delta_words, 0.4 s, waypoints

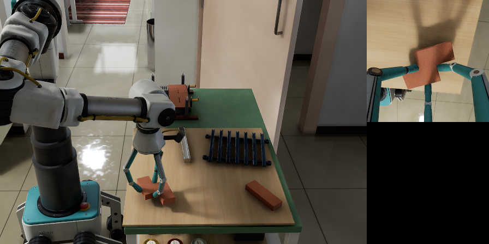R -77 790 901, -1 100 1, -38 0 -92, 40, tips 0 -26 198, 23 14 199, -23 14 199. Camera 840, 1 53 85, 100 -2 0

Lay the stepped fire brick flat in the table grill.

R left 4 up 85 away 125 cw 4 close 15t500519494i477485492m523486492
